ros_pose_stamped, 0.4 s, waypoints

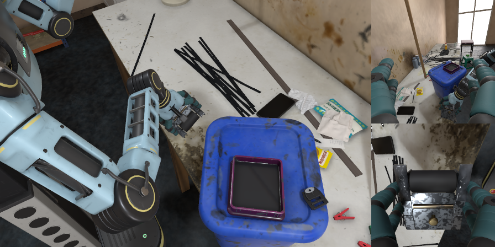R 427 -91 211, 43 10 -90, -88 -19 -44, 93, tips 19 -55 132, 19 55 132, -19 55 132, -19 -55 132. L 409 137 656, 31 -95 -7, -95 -30 -12, 112, tips 19 66 131, 19 -66 131, -19 -66 131, -19 66 131. Camera 227 -619 886, 22 58 -79, 88 -46 -8
right_pose: {position: {x: 0.4273, y: -0.0911, z: 0.2108}, orientation: {x: -0.758, y: 0.612, z: -0.141, w: 0.177}}
right_gripper: {position: 0.0934}
right_thumb: {thumb_x: 0.0186, thumb_y: -0.0546, thumb_z: 0.1319}
right_index: {index_x: 0.0186, index_y: 0.0550, index_z: 0.1323}
right_middle: {middle_x: -0.0186, middle_y: 0.0547, middle_z: 0.1323}
right_ring: {ring_x: -0.0186, ring_y: -0.0546, ring_z: 0.1323}
left_pose: {position: {x: 0.4089, y: 0.1372, z: 0.6562}, orientation: {x: 0.567, y: -0.462, z: 0.575, w: 0.366}}
left_gripper: {position: 0.1117}
left_thumb: {thumb_x: 0.0185, thumb_y: 0.0661, thumb_z: 0.1310}
left_index: {index_x: 0.0186, index_y: -0.0662, index_z: 0.1310}
left_middle: {middle_x: -0.0186, middle_y: -0.0662, middle_z: 0.1310}
left_ring: {ring_x: -0.0186, ring_y: 0.0662, ring_z: 0.1310}

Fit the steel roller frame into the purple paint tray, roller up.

right_pose: {position: {x: 0.4281, y: -0.1257, z: 0.3635}, orientation: {x: -0.658, y: 0.717, z: -0.172, w: 0.155}}
right_gripper: {position: 0.0784}
right_thumb: {thumb_x: 0.0186, thumb_y: -0.0233, thumb_z: 0.1323}
right_index: {index_x: 0.0186, index_y: 0.0054, index_z: 0.1277}
right_middle: {middle_x: -0.0186, middle_y: 0.0052, middle_z: 0.1277}
right_ring: {ring_x: -0.0186, ring_y: -0.0052, ring_z: 0.1277}
left_pose: {position: {x: 0.4088, y: 0.1373, z: 0.6562}, orientation: {x: 0.567, y: -0.462, z: 0.576, w: 0.365}}
